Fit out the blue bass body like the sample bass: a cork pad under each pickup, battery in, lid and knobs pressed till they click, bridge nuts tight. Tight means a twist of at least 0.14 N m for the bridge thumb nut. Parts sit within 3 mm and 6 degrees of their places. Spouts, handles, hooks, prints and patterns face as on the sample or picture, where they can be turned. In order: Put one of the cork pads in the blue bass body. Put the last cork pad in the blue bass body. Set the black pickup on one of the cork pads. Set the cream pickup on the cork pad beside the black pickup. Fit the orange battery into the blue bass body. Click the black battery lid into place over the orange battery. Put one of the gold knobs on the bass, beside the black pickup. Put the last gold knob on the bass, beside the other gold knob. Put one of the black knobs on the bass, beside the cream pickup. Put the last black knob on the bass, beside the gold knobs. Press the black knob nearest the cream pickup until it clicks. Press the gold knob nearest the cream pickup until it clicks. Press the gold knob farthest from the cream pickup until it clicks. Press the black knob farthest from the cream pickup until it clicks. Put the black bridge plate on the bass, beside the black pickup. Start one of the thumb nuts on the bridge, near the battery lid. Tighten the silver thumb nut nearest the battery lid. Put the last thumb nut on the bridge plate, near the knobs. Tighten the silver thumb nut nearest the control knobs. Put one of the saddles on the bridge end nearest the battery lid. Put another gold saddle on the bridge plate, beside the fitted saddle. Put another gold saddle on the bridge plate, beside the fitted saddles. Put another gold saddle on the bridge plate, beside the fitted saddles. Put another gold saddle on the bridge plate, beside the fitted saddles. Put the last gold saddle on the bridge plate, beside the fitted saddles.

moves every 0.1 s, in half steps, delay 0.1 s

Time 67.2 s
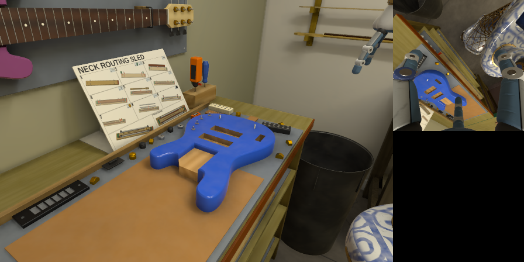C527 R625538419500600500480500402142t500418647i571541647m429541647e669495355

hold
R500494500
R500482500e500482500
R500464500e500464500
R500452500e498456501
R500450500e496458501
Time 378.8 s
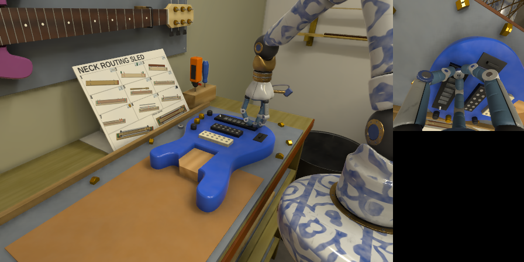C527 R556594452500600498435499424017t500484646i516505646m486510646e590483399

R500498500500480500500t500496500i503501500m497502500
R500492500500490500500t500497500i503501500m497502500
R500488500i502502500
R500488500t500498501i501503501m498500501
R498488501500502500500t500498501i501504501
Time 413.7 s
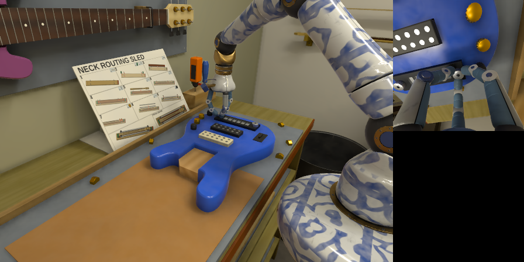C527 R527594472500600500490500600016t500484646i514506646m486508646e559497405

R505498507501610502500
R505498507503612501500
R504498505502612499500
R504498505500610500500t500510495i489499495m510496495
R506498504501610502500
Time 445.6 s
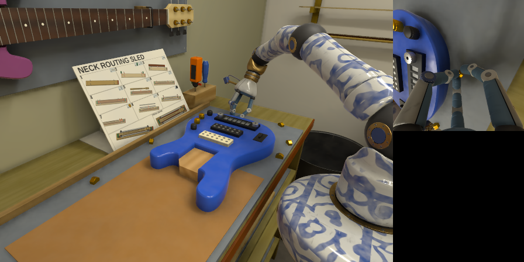C527 R544603490462588473573547550010t500493643i516504646m485504647e576524428

R505456483503536490500
R507452466503550490500
R511452449504560492500
R514460438504566494500
R515472431501568497500
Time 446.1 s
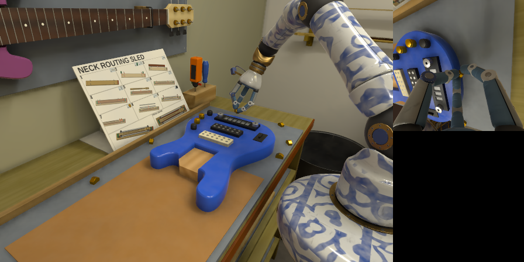C527 R545593485461591489588541523010t500493643i516504646m485504646e574500415

R516482426501568502500
R518490426502566506500
R516494426503560508500
R515498435502546506500
R513500447500534506500
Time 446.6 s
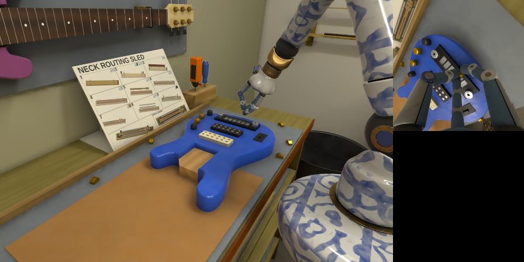C527 R549587465460590520582544463010t500493643i516504646m485504646e577479390

R509502461499520504500
R506502475498508501500
R502504487
R501510496
R502512499
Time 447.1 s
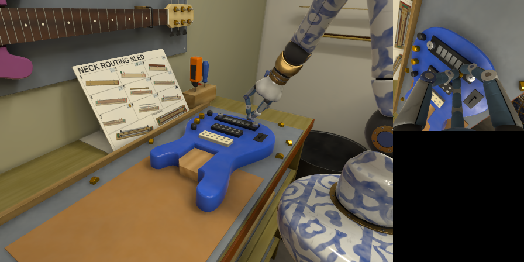C527 R551588455462588527573547450010t500493643i516504646m485504646e580475382

R500510500
R500506500
hold
R500500500
hold
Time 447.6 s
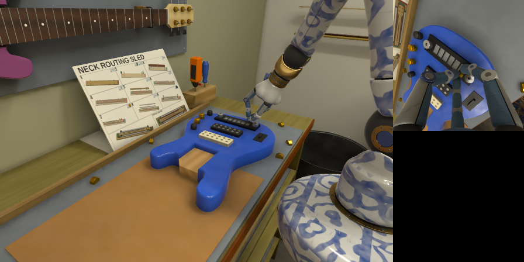C527 R551590455462589526573546450010t500493643i516504646m485504646e580475383

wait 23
R498502501498502511500
R499502503497502522500
R499502504496502525500
R497502503497502527500
R497504503497502527500
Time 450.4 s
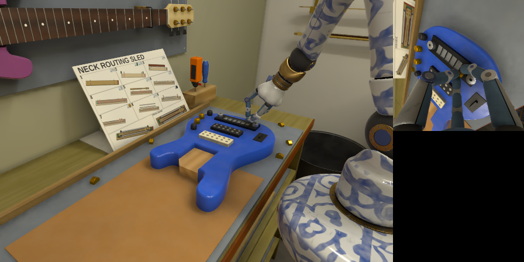C527 R551590456451584525566554448010t500493643i515504646m485504646e582476387

R498502505496502525500
R499500504497500516500
hold
hold
hold
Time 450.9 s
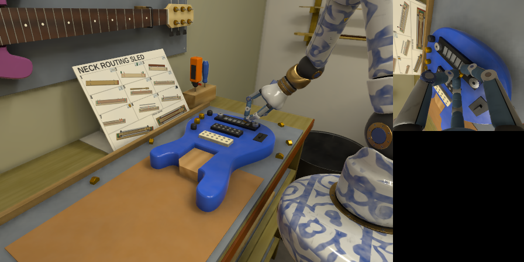C527 R550590457438575524555564446010t500493643i516504646m485504646e585479393

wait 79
R500502500
R500504500
R501504502
hold
R500502500
hold
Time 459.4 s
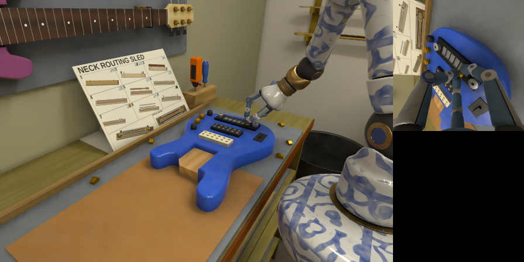C527 R550591457438575524555563446010t500493643i516504646m485504646e585479393

R500502500
R500502500
R500502500
R500502500
R500502500
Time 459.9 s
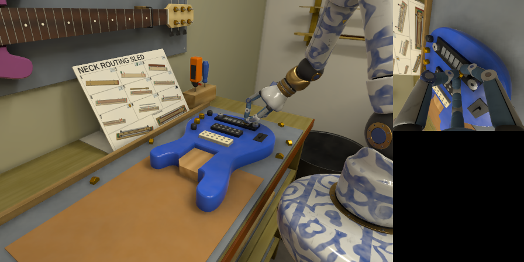C527 R550592457438575524555563446010t500493643i516504646m485504646e585480394

R500504500
R500500500
Rm514497494
hold
hold
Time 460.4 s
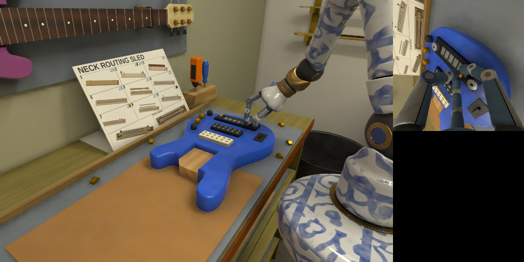C527 R550592457438575524555563446010t500493643i515502646m484504647e585480394

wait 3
R503498497
R507500495498502501500
R509500495
R508500497499500498500
R504500501496498495500
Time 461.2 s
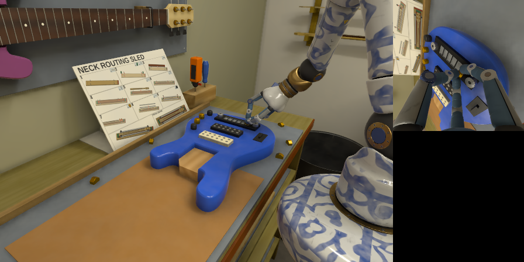C527 R551592456438575524555563445010t500493643i515502646m484504647e585480394

R503500501492498490500
R501498504491498486500
R499498504489498481500
R495500504489498476500
R493500505490498472500
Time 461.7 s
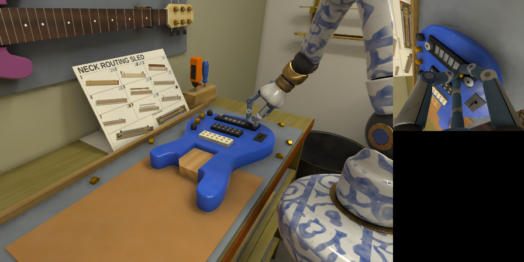C527 R552592456448584516563551442010t500493643i515502646m484504647e582479393

R492500503492498471500
R492500501497498474500
R493500498507500485500
R497502497513500495500
R498504494517500500500
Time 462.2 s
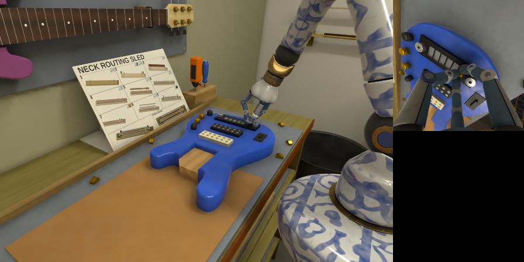C527 R550593457466593515573536442010t500493643i515502646m484503647e575479389

R498504494518500502500
R499500496511500502500
hold
hold
R499500498
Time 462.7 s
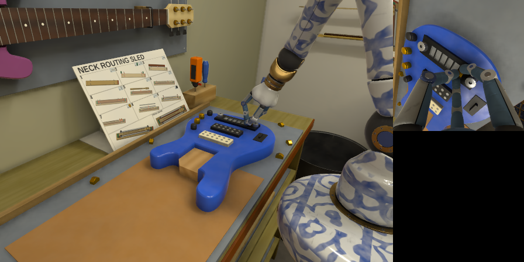C527 R550593456465590524572543446010t500493643i515502646m484503647e577477386

hold
hold
hold
R500500500
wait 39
Ri488497494m513497494
Rt500497501i491499496m509498495
Rt500489503i499503499m501503498
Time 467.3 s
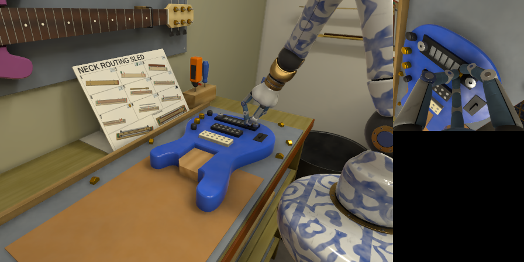C527 R550594456465590524572543446010t500493643i516502646m485503647e577477386

Rt500482504i507508500m493508500
Rt500483503i509509501m491509501
Ri509511501m491509501
Ri505507501m494507501
Ri504507501m496506501
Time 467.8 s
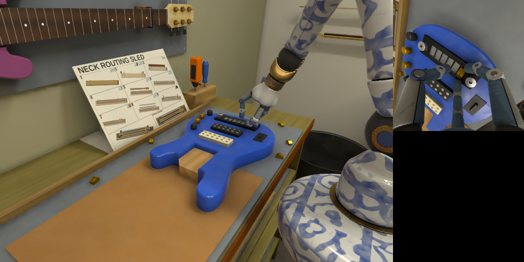C527 R550593456464590524572543446034t500473647i522510646m478510646e577477386

Ri503506501m496506501
Ri503506501
R500502500i503506502
R500498500i503506502m497505502
R500494500m497505502
R502488499500496500500i503505502
R508482497499492498500m499501501
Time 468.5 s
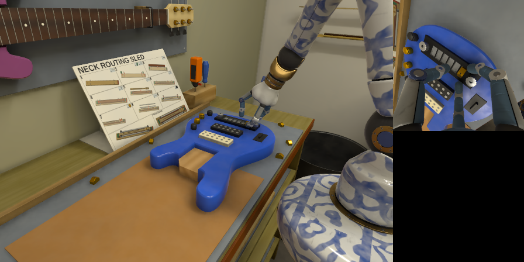C527 R550592456465590524572543445041t500473647i524516647m475516647e577477386

R524482491499482498500i499498500m502498500
R548486485499470498500i498496499m502497499
R573490478500456500500m502497499
R592496471498444501500
R599504469499438503500
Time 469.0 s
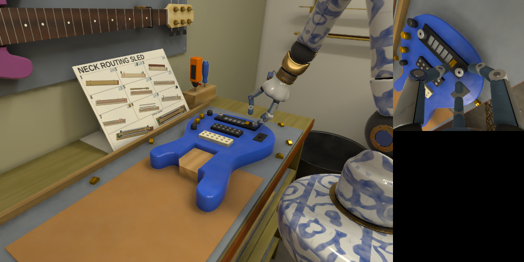C527 R560588453461591516583542464040t500473647i524515647m476515647e583475384

R598514471499438504500
R583526476500448506500
R559538481500458506500
R534538488501474504500
R515530495501488502500
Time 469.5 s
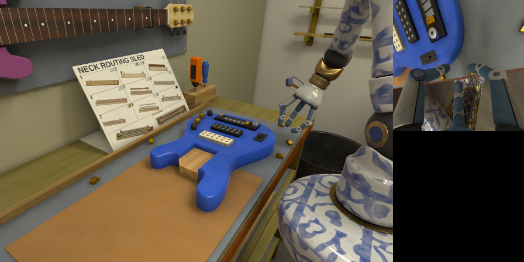C527 R583593445454589495588546509039t500473647i524514647m476514647e592480395

R504522499
R500518500
R500514500
R500508500
R500504500
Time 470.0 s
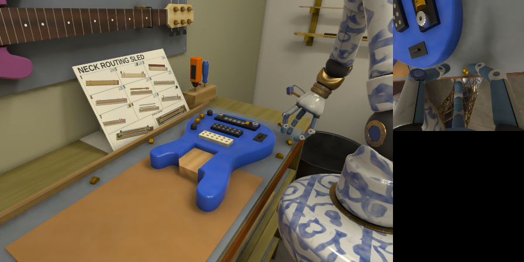C527 R584600444454588493587547514039t500473647i524514647m476514647e593483400

R500502500
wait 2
R500500500
R498502501
R499504503
R499506503
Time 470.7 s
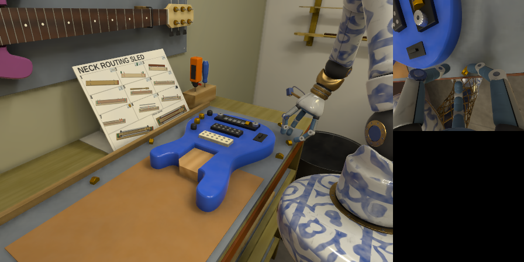C527 R584600444454588493587547514039t500473647i524514647m476514647e593483400

R498506501
R498506501
R500508500
R501510502
R500510500
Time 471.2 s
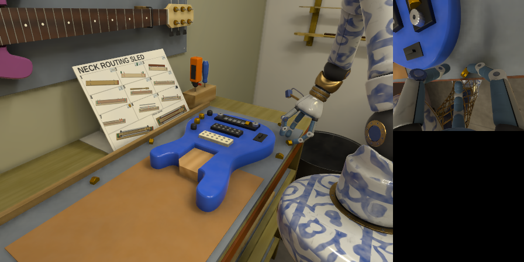C527 R584602444454588493587547514039t500473647i524514647m476514647e593484401

R500510500
R500510500
R500508500
R500504500
R500502500
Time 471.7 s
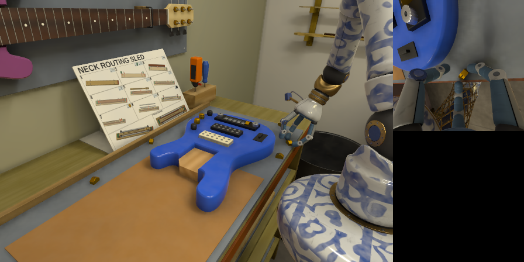C527 R584605445454588493587547514039t500473647i524514647m476514647e593486403

R500504500
hold
R500504500
R500500500
hold
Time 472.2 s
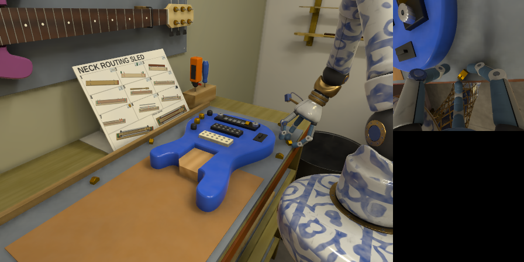C527 R584606445454588493587547514039t500473647i524514647m476514647e593486404

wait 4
R500496500
R500494500i499500500
hold
hold
hold
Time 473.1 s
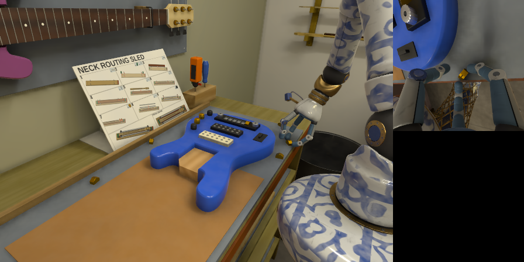C527 R584605445454588493587547514039t500473647i523514647m476514647e593486403

Rt500506500i495497500m505497500
Rt500511500i491494500m510494500
Rt500512500i490494500m510494500
Rt500511500i490494500m511494500
Rt500503499i495497498m505497498
Rt500506497i490495495m510495495
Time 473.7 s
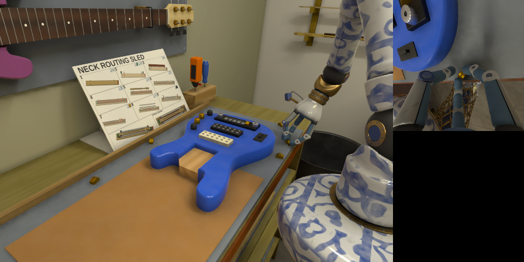C527 R584605445454588493587547514018t500485647i516508647m484509648e593486403

R499500498t500507496i486494493m513494493
hold
hold
Ri487497494
hold
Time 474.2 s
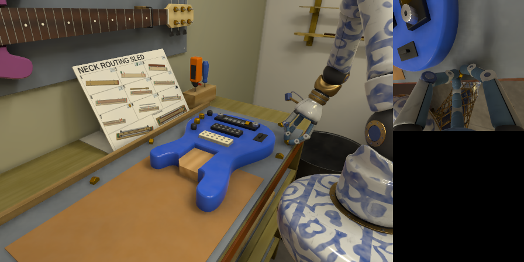C527 R584605444454588493587547514010t500493643i515503647m484504647e593486403

hold
hold
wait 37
R500496500
R500492500
R500486500
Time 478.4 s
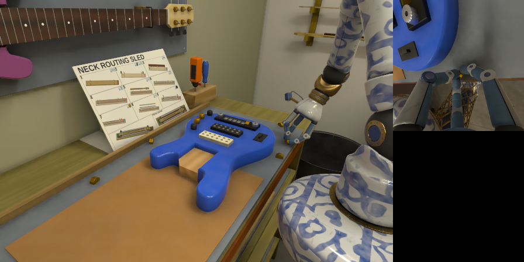C527 R584605445454588493587547514009t500493643i515503647m484504647e593486403

R500480500
R496466501500504500500
R491450505499510498500
R477440508499520496500
R455436516499534496500
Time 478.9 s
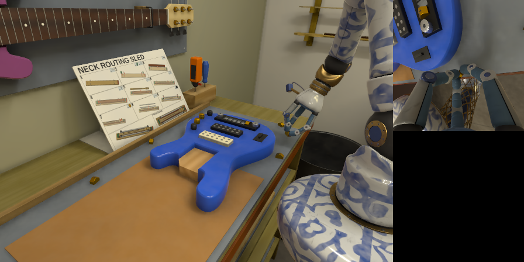C527 R583595445455589495589546509009t500493643i515503647m484504647e592482397

R430450523501546497500
R411474530501554497500
R403492533500556500500
R404498535501556504500
R415498531504548505500
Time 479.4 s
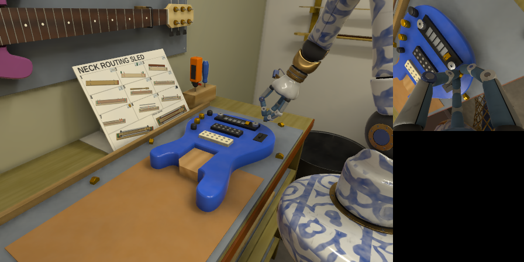C527 R561587453459590515584544468009t500493643i515503647m484504647e585475385

R430500523503536503500
R447500517503524503500
R464500513
R481504507
R493510505
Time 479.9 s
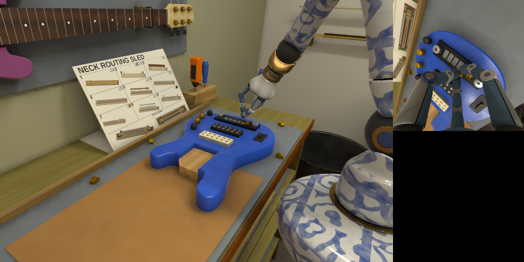C527 R546587459461588526573547450009t500493643i515503647m484504647e578476384

R499512503500500500500
R502510499
hold
hold
hold
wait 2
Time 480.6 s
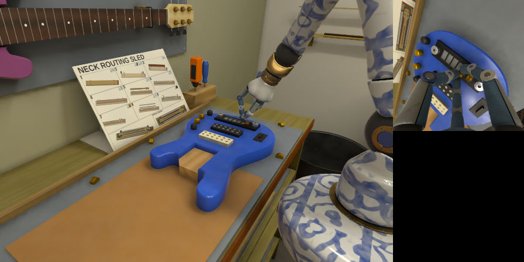C527 R546589459461588526573547450009t500493643i515503647m484504647e577477386

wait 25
R502504499496502512500
R506508498492504526500
R510508498490506531500
R508506499491506529500
R504506501494504519500
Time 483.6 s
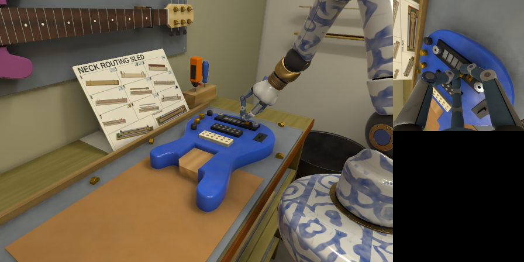C527 R547590459447582523562556445009t500493643i515503647m484504647e581478390

R503506501
R500506500
R499506498
R503504497
R508502497
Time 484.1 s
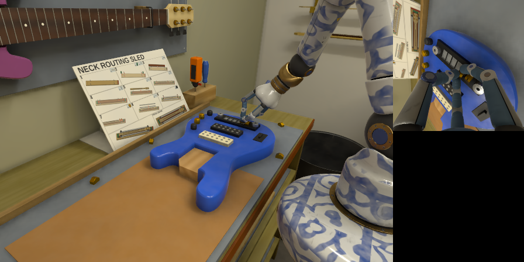C527 R547592459442579522558559443009t500493643i515503647m484504647e583480393

R506500500498500494500
R503500503494498489500
R499498504491498486500
R500498506489498483500
R495500504487498477500
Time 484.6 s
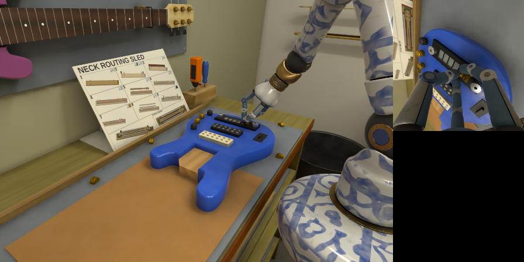C527 R548592459449584518563551441009t500494643i515502646m484504647e581480393

R493500505487498471500
R492500503494498470500
R494500500499498475500
R495502498505500485500
R497502497512500493500
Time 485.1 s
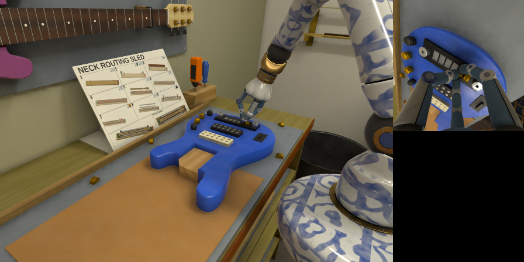C527 R547593459470595511574531440009t500494643i514502646m484503647e571481391

R496502495519500500500
R498502494518500502500
R501502496511500502500
hold
hold
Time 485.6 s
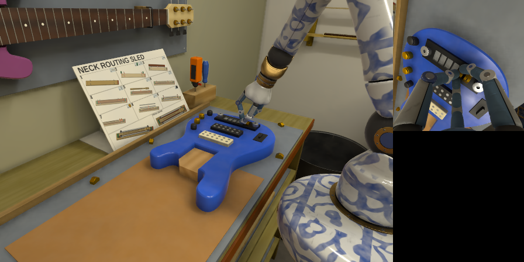C527 R547594459470592523573538444009t500494643i515502646m484503647e573479387

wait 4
Ri488497494m513497494
Rt500498501i491499495m510498495
Rt500490503i499503498m502503498
Rt500482504i507508500m494507500
Rt500482503i509510501m491509501
Ri509511501m490510501
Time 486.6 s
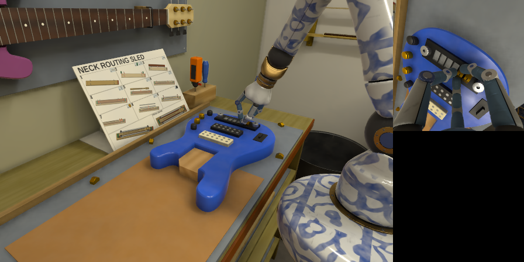C527 R546594459470593523573538444016t500485645i516504645m484505645e573479387

Ri505507501m493508501
R500500500t500498500i503506501m495507501
Rm496506502
Ri502504501m496506502
R500502500
R500498500m496506502
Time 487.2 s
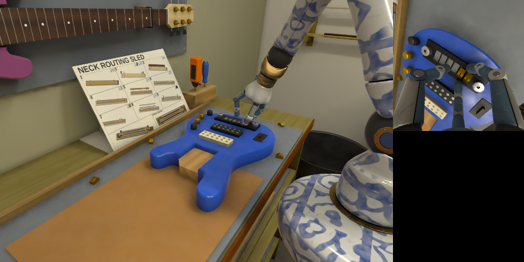C527 R546593459470592523573538444037t500473646i523513646m477512646e573478387

R500494500i502503501
R503488501500498500500
R505482502499494498500i500499500
R519482510497482499500i499498500m502498500
R540488522497470499500m503496499
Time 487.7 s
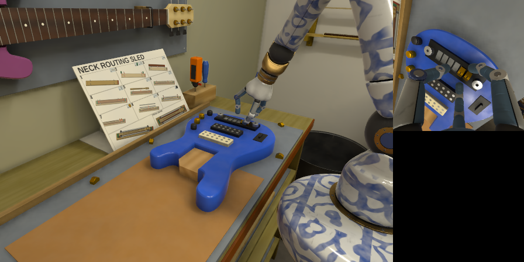C527 R547590459470593522576537446043t500473646i525516647m473518647e573478386

R564492536497456499500
R578494546496444499500
R589498551495434504500
R596502553496428508500
R593510552500432511500
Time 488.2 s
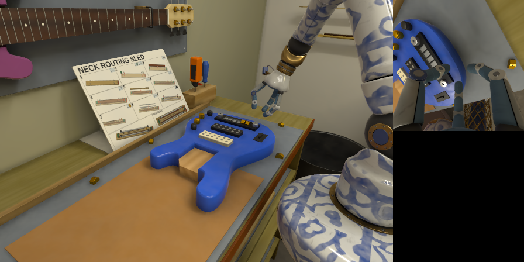C527 R567588470463593501592537489039t500473646i524514647m476514647e581484399

R588518549500438513500
R574526539500448513500
R553536530502460512500
R532536518503476508500
R513528508
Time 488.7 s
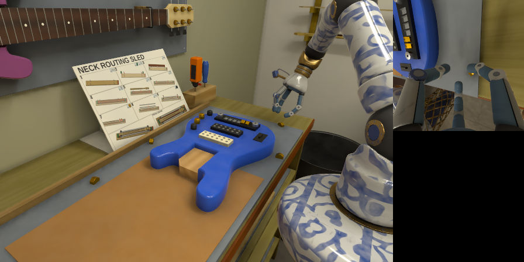C527 R587595480457589482582546533039t500473646i524514647m476514647e595502419

R503522503500498500500
R500518500
R500514500
R500508500
R499504498
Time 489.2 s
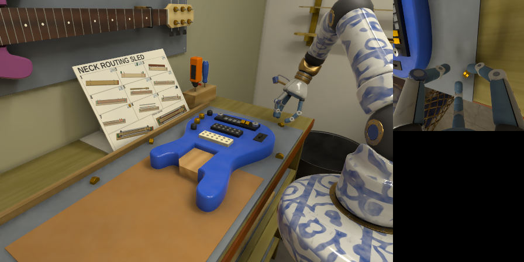C527 R588600480457588481581547535039t500473646i524514647m476514647e596507422

hold
hold
hold
R501500502
R503504501
R504506499
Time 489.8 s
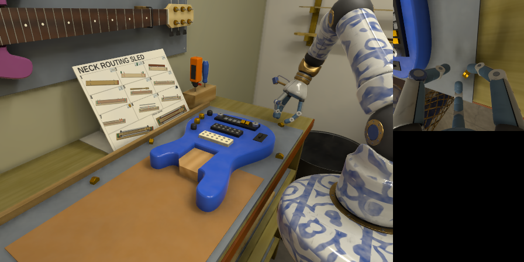C527 R588600480457588481581547535039t500473646i524514647m476514647e596507423

R504504499
R504504499
R502508499
R500510500
R500510500
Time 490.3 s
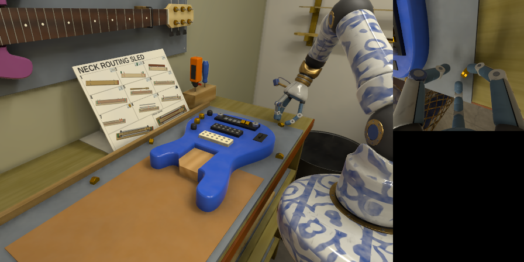C527 R589602480457588481581547535039t500473646i524514647m476514647e597508423

R500510500
R500510500
R500508500
R500506500
R500504500
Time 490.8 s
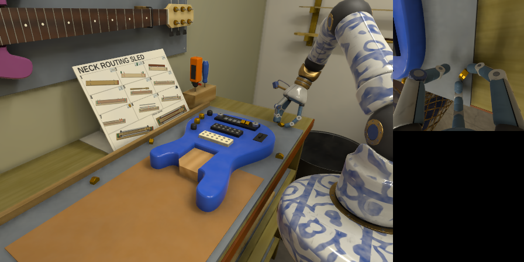C527 R589605480457588481581547535039t500473646i524514647m476514647e597510424

R500502500
R500502500
R499504498
R500500500
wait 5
R499496498
R499494498
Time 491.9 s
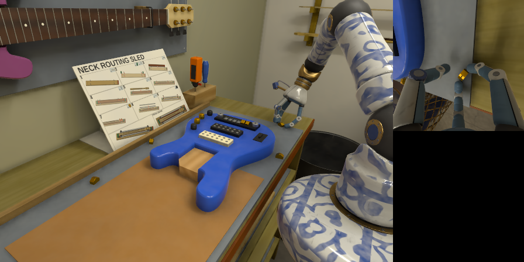C527 R589606480457588481581547535038t500473646i524513647m476514646e597510424

hold
hold
hold
Rt500505500i495497500m504497500
Rt500511500i490494500m509495500
Rt500512500i489494500m510494500
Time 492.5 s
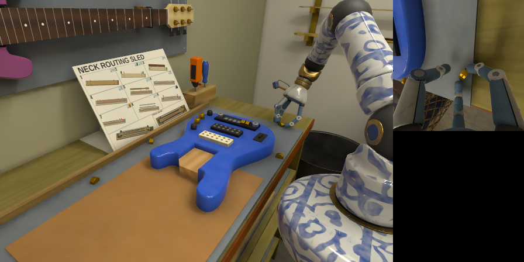C527 R589605480457588481581547535034t500475647i522513647m478513646e597509424

Rt500512500i490494500m510494500
Rt500502499i496498498m503498499
Rt500505497i490495495m509496496
Rt500507496i487494493m513494493
hold
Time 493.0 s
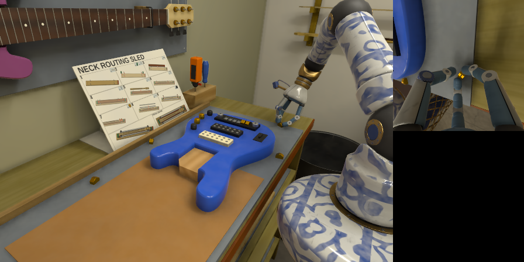C527 R589605480457588481581547535015t500487645i515506647m484507647e597509424

hold
hold
hold
hold
hold
